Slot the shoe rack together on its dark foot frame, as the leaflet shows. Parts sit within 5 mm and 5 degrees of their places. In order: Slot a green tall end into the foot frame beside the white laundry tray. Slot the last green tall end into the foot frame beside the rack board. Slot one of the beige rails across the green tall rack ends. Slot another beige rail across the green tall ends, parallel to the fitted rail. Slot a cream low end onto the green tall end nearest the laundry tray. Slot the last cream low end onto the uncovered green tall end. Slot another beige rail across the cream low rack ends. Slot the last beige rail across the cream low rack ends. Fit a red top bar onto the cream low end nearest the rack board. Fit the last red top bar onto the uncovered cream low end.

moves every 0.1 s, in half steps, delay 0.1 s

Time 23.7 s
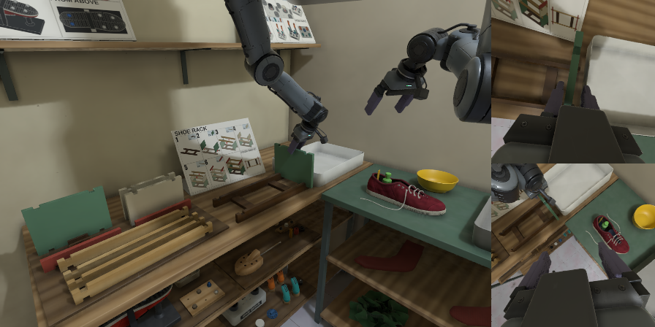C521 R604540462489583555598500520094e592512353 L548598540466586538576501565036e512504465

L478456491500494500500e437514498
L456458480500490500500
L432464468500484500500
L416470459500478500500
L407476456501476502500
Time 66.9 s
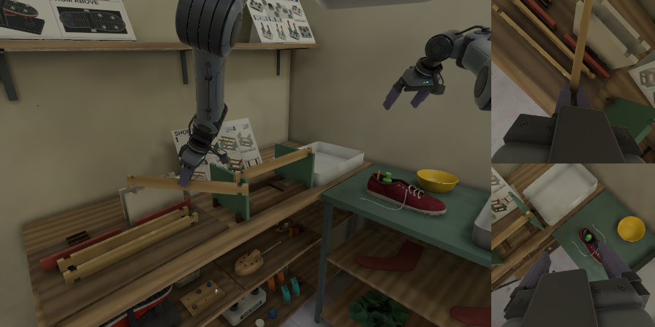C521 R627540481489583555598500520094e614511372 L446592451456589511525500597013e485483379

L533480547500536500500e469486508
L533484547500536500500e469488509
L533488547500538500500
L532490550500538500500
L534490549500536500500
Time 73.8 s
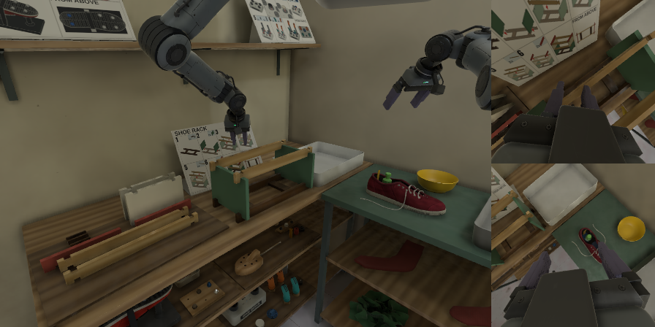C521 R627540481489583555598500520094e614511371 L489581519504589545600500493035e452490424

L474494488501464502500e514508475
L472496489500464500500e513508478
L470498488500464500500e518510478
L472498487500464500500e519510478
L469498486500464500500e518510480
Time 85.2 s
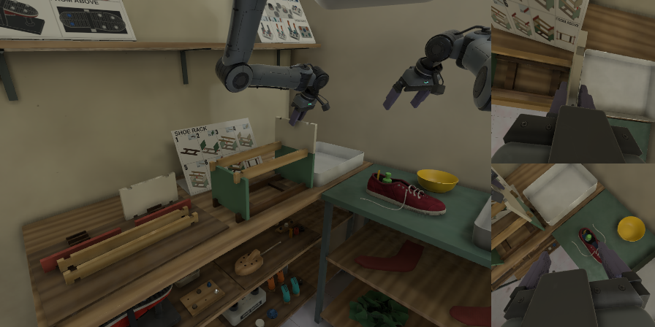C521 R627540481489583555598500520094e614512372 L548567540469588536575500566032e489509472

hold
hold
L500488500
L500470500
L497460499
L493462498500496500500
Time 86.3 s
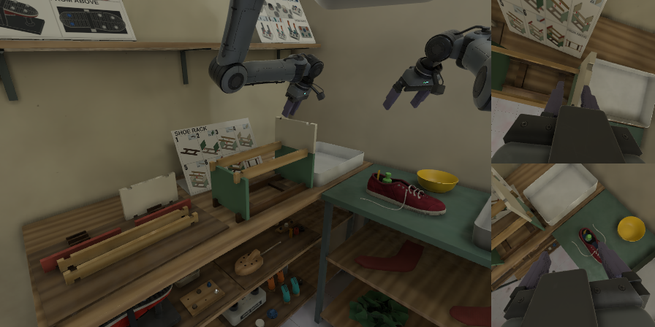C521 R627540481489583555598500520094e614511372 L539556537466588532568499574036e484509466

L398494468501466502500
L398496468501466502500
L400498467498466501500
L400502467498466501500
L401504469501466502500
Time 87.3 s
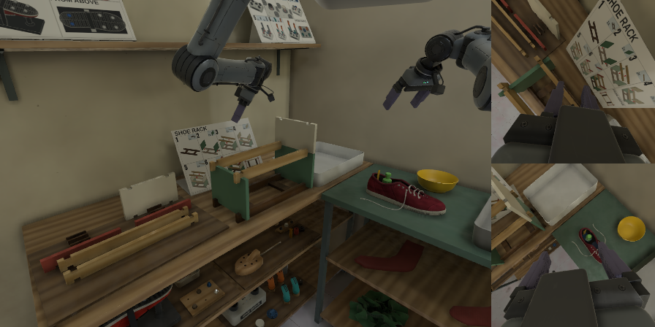C521 R627540481489583555598500520094e614511372 L483557518453588505509500600036e466504436

L407532469499468503500
L409536468500468500500
L411540469500470500500
L412542471501472502500
L412542471501470502500
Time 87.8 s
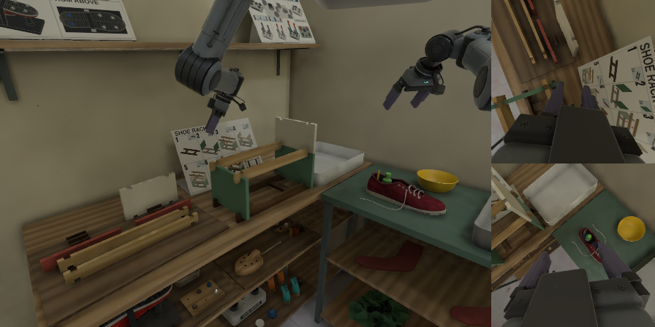C521 R627540481489583555598500520094e614511372 L457567509454588489478500598036e471506427

L412540471501470502500
L413540473500470500500
L410538472500470500500
L410534472501470502500
L415530472501470502500
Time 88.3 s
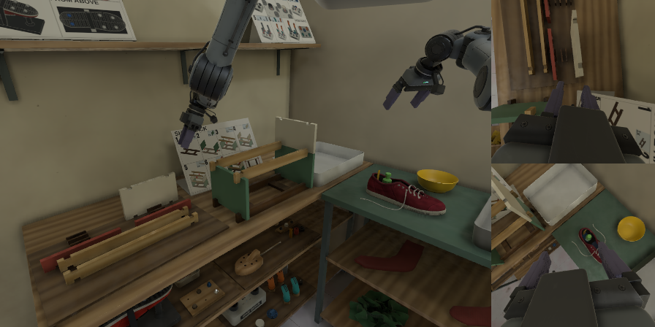C521 R627540481489583555598500520094e614511372 L432578500459588476451500587036e478510429

L421528476500474500500
L435522482500478500500
L455514487501484502500
L474508495501492502500
L489504500
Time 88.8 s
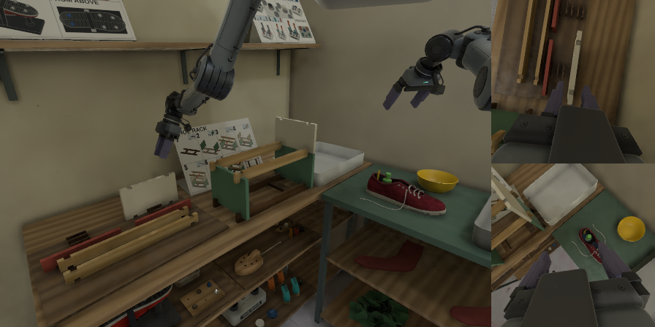C521 R627540481489583555598500520094e614511372 L412585493465588467431500573036e477511439

L496500501
L498498501500500500500
hold
hold
hold
L493520492e496498500
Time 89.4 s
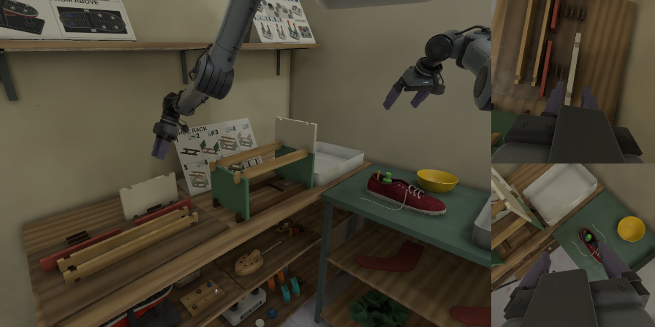C521 R627540481489583555598500520094e614511372 L411586493466588467431500572036e477510440

L485540482e497498508
L477558472498498501500e501500519
L472568472
L473564474
L478558476
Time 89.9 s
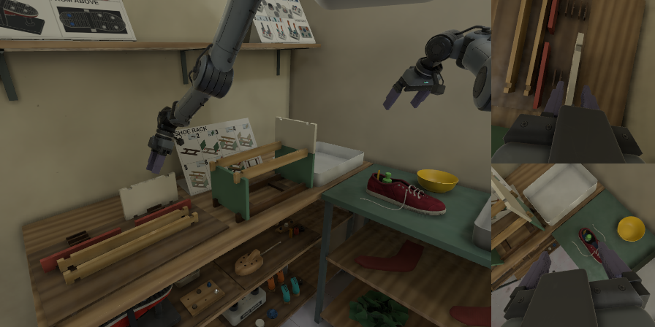C521 R627540481489583555598500520094e614512372 L405600487466587465430501571036e476510444

L483546483
L487530488
L493516494
hold
hold
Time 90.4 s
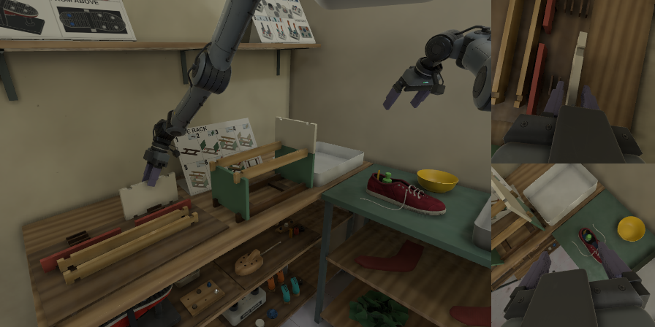C521 R627540481489583555598500520094e614512372 L402609483466587466430500571036e474508452

L500500500500500500464
hold
hold
hold
hold
hold
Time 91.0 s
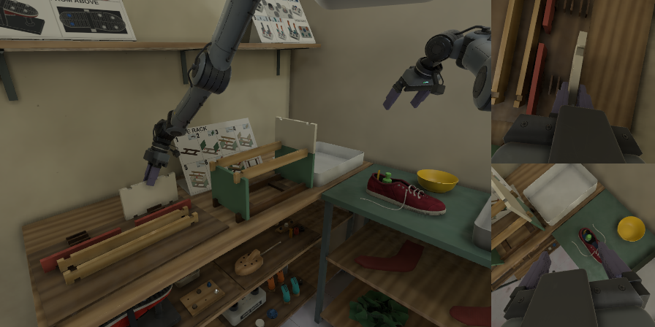C521 R627540481489583555598500520094e614512372 L402609483465587466430500571014e474508452

hold
hold
L500480500
L500458500500502500500
L506446498500508500500
L518444496500514500500
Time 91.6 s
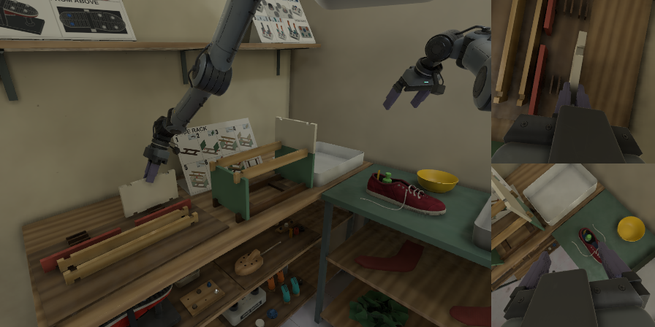C521 R627540481489583555598500520094e614512372 L402605484465588466431500572014e475509448

L529440491500522500500
L535438491500530500500
L540436492498536501500
L544436492498536501500
L543438490500536500500e511480417
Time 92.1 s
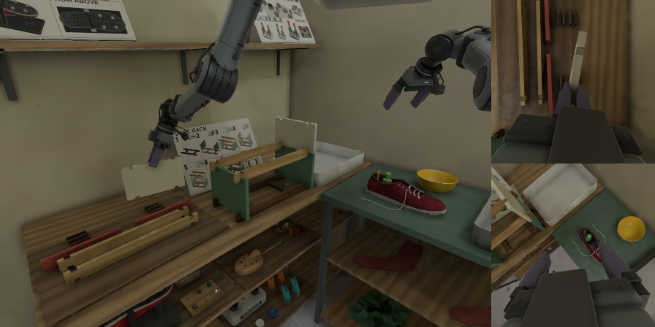C521 R627540481489583555598500520094e614512372 L410588482458587475450500587014e481510424

L541438491500536500500
L541438491500536500500
L543440495500536500500
L542440493500536500500
L541440491500536500500
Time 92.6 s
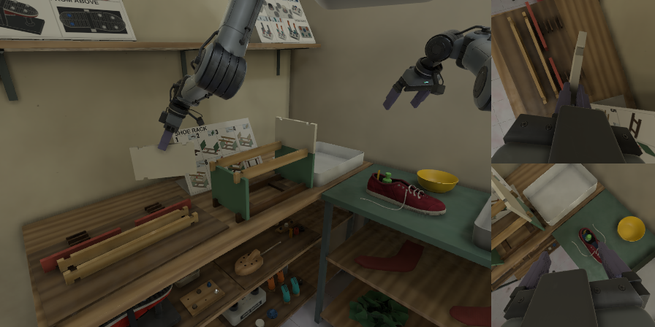C521 R627540481489583555598500520094e614511372 L423570479452587491483500599014e486505403

L544444492500534500500
L547450493500534500500
L552462497500536500500
L561476498500536500500
L569486502500536500500e484448446
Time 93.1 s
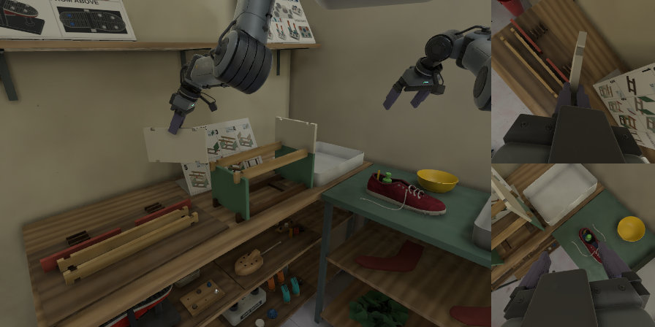C521 R627540481489583555598500520094e614511372 L436556477452587508517501598014e499500390

L572492505500536500500e450434446
L575498506500536500500e439432457
L581506506502536499500e455446470
L585510504500536500500e476466481
L584510502500534500500e506488487
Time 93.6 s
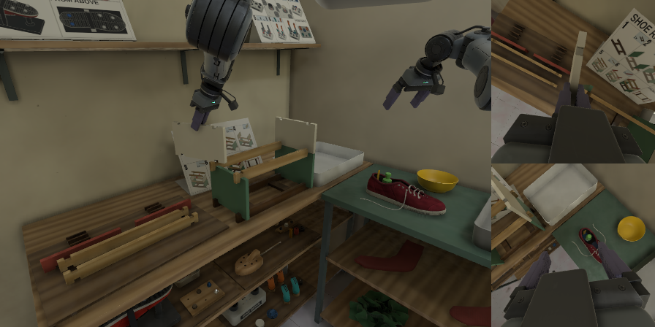C521 R627540481489583555598500520094e614511372 L457554478458587524551500586014e488484378

L578512503500532500500e522498492
L570516504500530500500e516502496
L553516504500522500500
L533516503500514500500
L516510503
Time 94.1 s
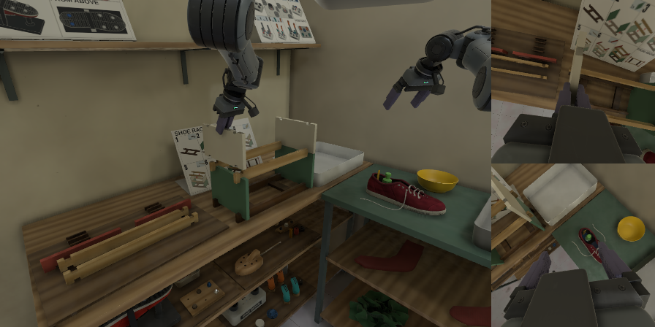C521 R627540481489583555598500520094e614512372 L477558479466587535573500569014e490483376

hold
hold
hold
hold
L499508498500502500500
L499518496
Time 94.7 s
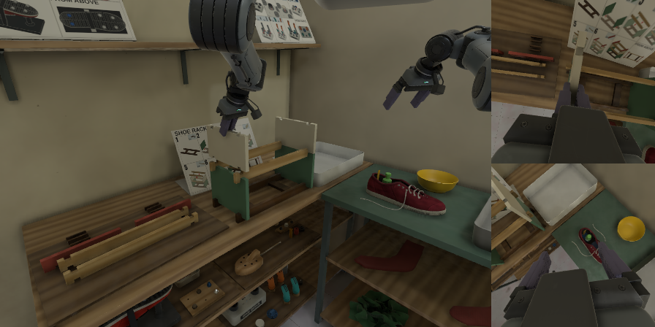C521 R627540481489583555598500520094e613512372 L479560480467587536575500567014e491483376

L497522497
L500522500
L500520500
L500518500
L500510500
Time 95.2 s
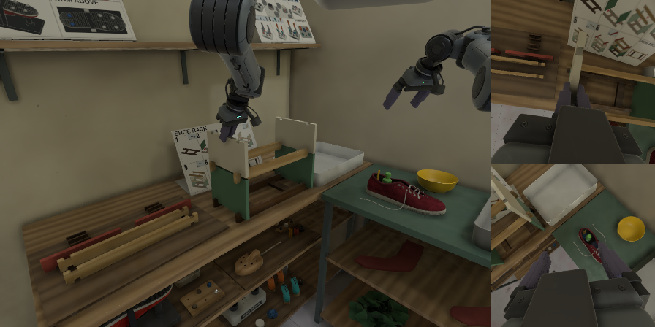C521 R627540481489583555598500520094e613512372 L479566479468587536575500566014e491484377

hold
hold
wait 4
L500504500499500498522
hold
hold
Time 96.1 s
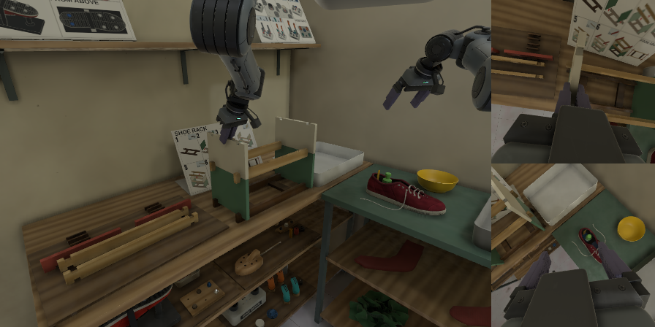C521 R627540481489583555598500520094e614512372 L478567480468587537575500566014e491485377

hold
hold
hold
L499494498
L499474498
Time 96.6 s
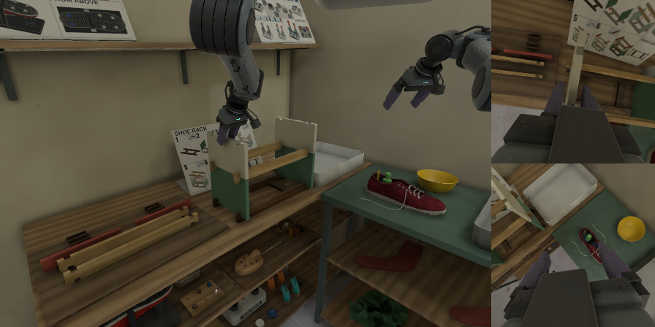C521 R627540481489583555598500520094e613512372 L478567480468588536575500566036e491485377

L498454501
L493444503498504501500
L483446506500510500500e464462490
L473456508500518500500e453454490
L469466508500524500500e474464488
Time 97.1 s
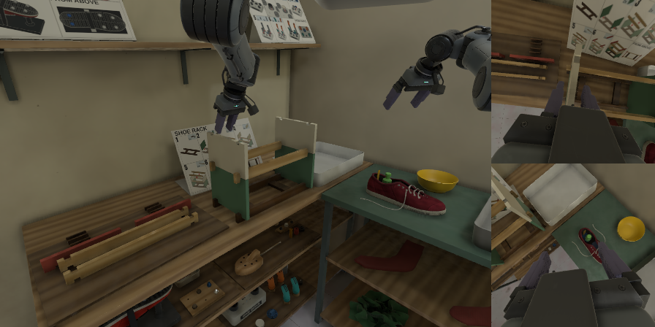C521 R627540481489583555598500520094e614511372 L477555480469588537578500563036e487479374

L474482504500530500500e498482490
L482498498497536499500e502492493
L489510493497538499500e497494499
L495516493499538498500e494494500
L500516496499536498500e490498502
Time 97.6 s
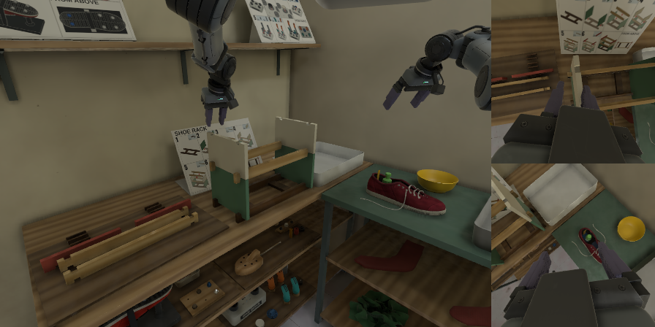C521 R627540481489583555598500520094e614511372 L470551481482588544593501538036e484473372

L501512497497532499500e489502504
L501508497498524501500e493502505
L501506497500516500500e499502503
hold
L500500500500502500500
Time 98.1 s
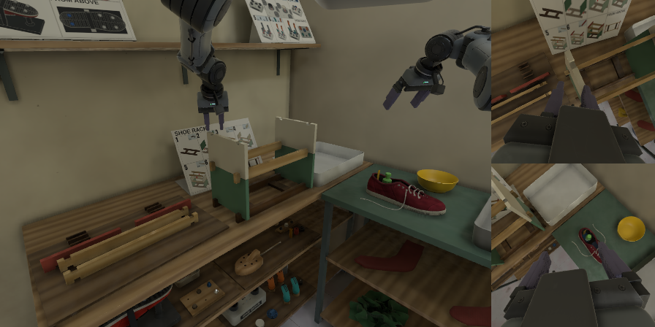C521 R627540481489583555598500520094e614511372 L470555479494588546599500512036e482474373

hold
hold
B499501500
B493504500
B484509500
B474515500
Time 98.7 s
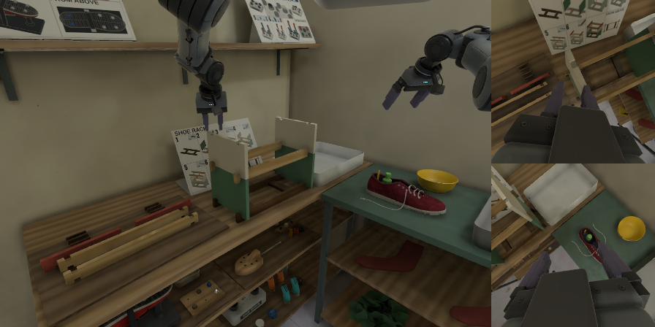C521 R625540480489583555598500520094e613511371 L469555478495588546599500511036e481474372

B466519501
B459523501
B453527501
B448529500
B446531500
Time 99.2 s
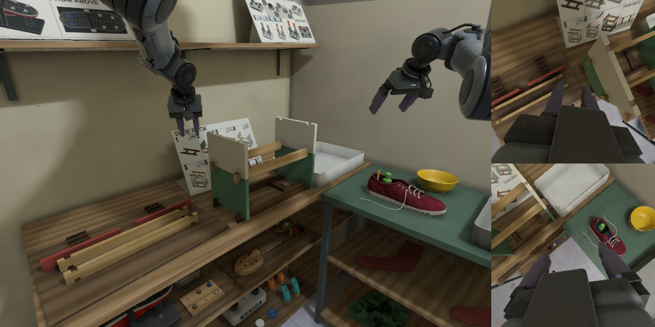C521 R606540463489583555598500520094e596511356 L449555461494588546599500511036e464474357

B444532501
B443532501
B444532501
B447530501
B451528501
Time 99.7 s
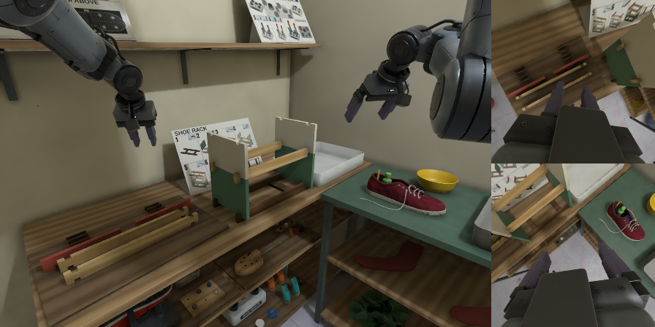C521 R579540439489583555598500520094e569511332 L422555436494589546599500512036e437474332

B456525500
B462521500
B470517500
B478513501
B487507501
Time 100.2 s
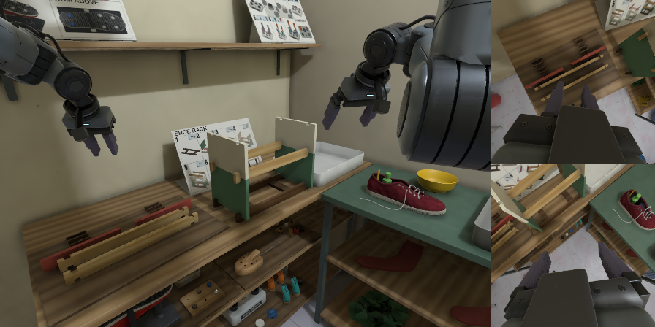C521 R560540422489583555598500520094e550511314 L404555419494589546599500512036e418473314

B495502500
hold
hold
hold
hold
L500514500500508500500e512516504
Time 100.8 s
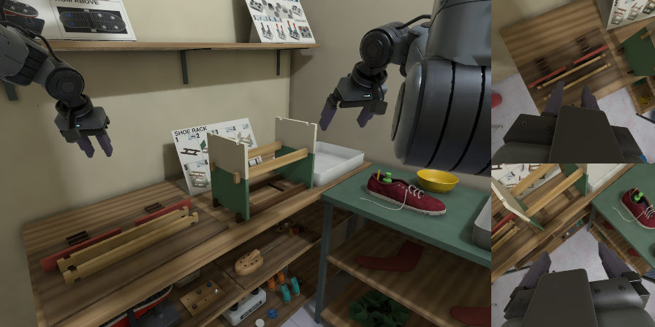C521 R559540421489583555598500521094e547511311 L402555418494588546599500512036e415474312

L502532499500516500500e525532510
L504548500500524500500e530544517
L503560501498530501500e529552525
L503566501498532501500e525554531
L504570500498534501500e515550535
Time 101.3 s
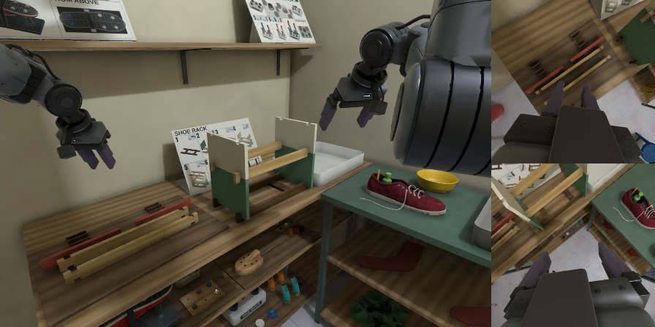C521 R559540421489583555598500521094e547511311 L403565418502589546600500494036e421483315

L504572500498536501500e493536537
L504570500499536498500e469522537
L504570499498536501500e460518536
L503570497498536501500e460518541
L502570499498536501500
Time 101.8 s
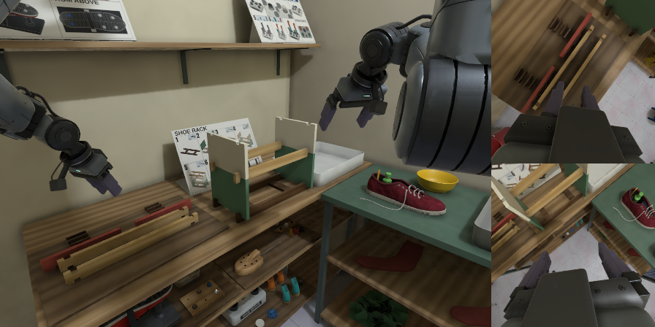C521 R559540420489583555598500521094e547511311 L404585418518589542592500461036e417492325

L501570497498534501500
L503564497498532501500
L504556499498530501500
L502542499498522501500
L500528500500514500500
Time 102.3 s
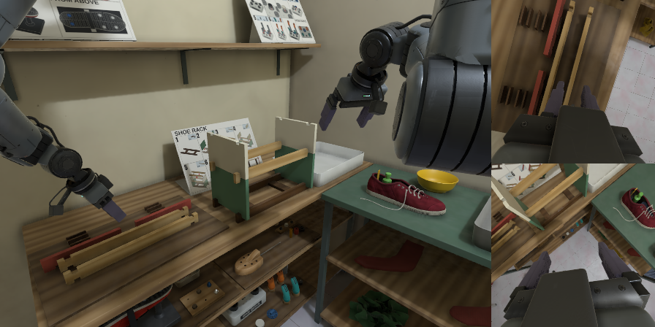C521 R559540420489583555598500521094e547511311 L405603417530590533574500433036e407497339

L499514498
L500504500
hold
hold
L500500500
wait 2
L507520506
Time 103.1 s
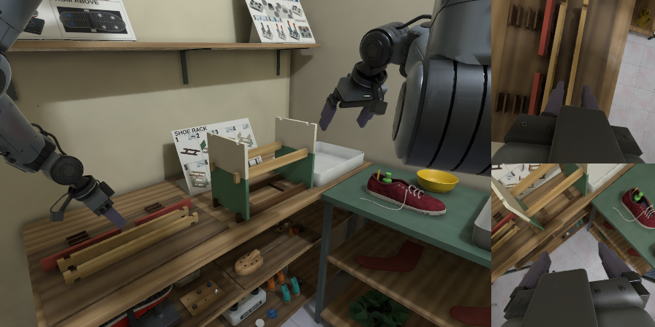C521 R559540421489583555598500521094e547511311 L405607417532590531570500429036e405498342

L516544513499502503500
L523562521
L526570524
L526570522
L523562521
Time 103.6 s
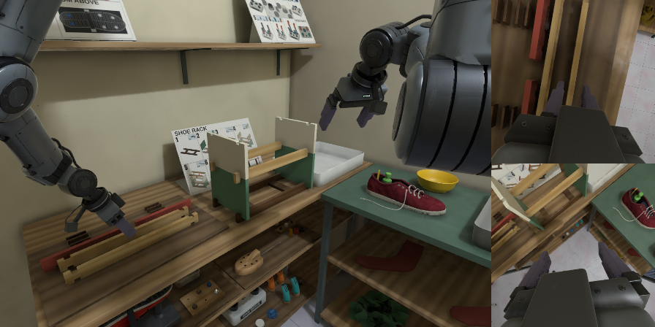C521 R559540420489583555598500521094e547511311 L409620421531590530570500428036e408504352

L516548515
L511534511
L504518505
hold
hold
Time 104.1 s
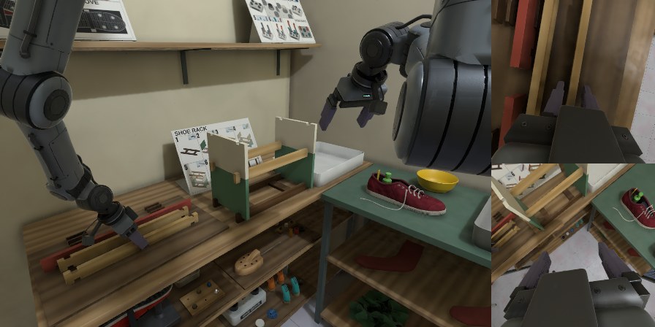C521 R559540421489583555598500521094e547511311 L414632425531590530570500428036e411509363

L500498500500500500464
hold
hold
hold
hold
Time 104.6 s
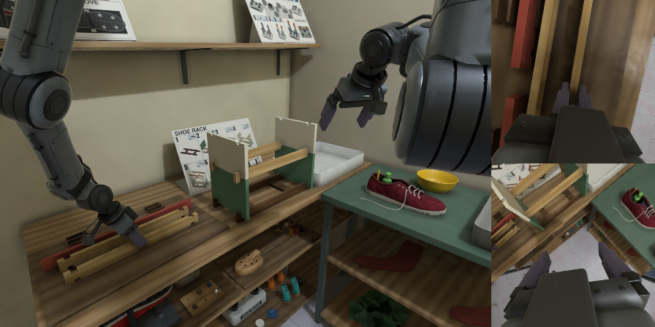C521 R559540421489583555598500521094e547511311 L413632425531590530570500428014e411509363

hold
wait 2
L500478500
L502454499
L501432502e495482442
L505414507e495478440
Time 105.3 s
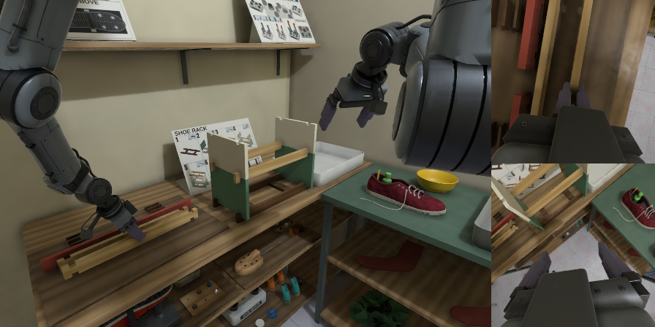C521 R559540420489583555598500521094e547511311 L414625425531590530570500428014e410508358

L508402510e491472443
L509398514e489472455
L513400518e489476466
L517400523e486482475
L521402526e486486486
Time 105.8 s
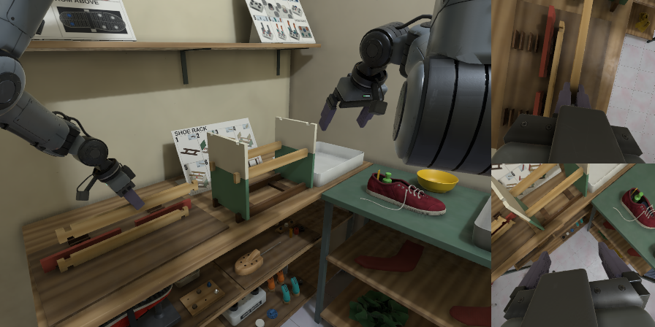C521 R559540420489583555598500521094e547511311 L416597429530590530570500428014e408501344

L523402532
L525406533
L527408537
L533410541
L537414546501502497500e455492545
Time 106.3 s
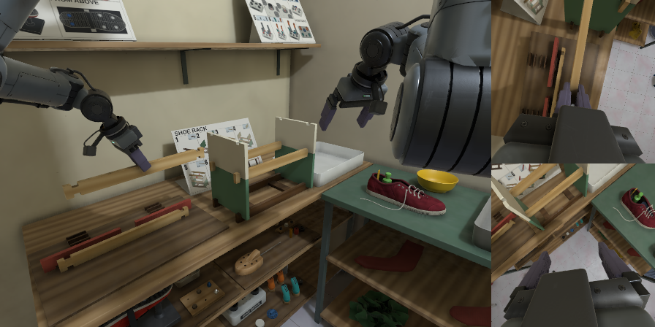C521 R559540420489583555598500521094e547512311 L423571438530590530570500428014e403497343

L540420549e426470564
L544424554500502500500e420464582
L552432558e429466600
L560444563499502498500e439466615
L564458568e459474624
